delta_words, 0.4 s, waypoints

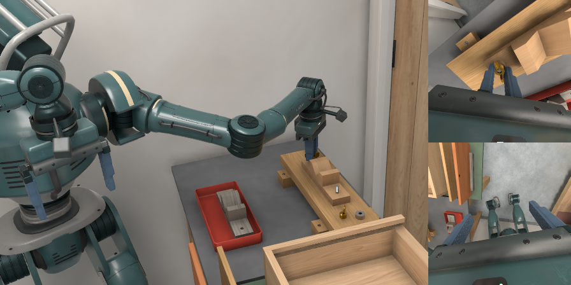R -279 455 709, 0 100 0, -82 0 -57, 110. L 202 769 1305, 0 100 1, -53 1 -85, 19. Base. Camera 882, -5 47 88, 99 11 0

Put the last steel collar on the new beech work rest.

R down 1 L right 0 tipaway 0 open 14 B500500500
